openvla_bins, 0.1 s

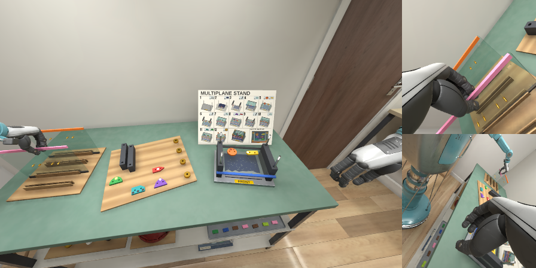R 390 122 364, 0 77 63, -100 -3 3, 26, tips 16 26 125, 24 67 126, 6 68 126. L -631 63 539, -17 78 60, 12 63 -77, 1, tips 15 -38 124, 24 -54 125, 6 -53 126. Base. Head 4 39. Camera 557, 0 -77 -63

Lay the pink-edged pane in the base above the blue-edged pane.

128 128 128 128 128 128 70 128 128 128 128 128 128 128 128 128 128 128 128 128 128 128 0 128 128 128 128 128 128 128 129 128 128 128 128 128 128
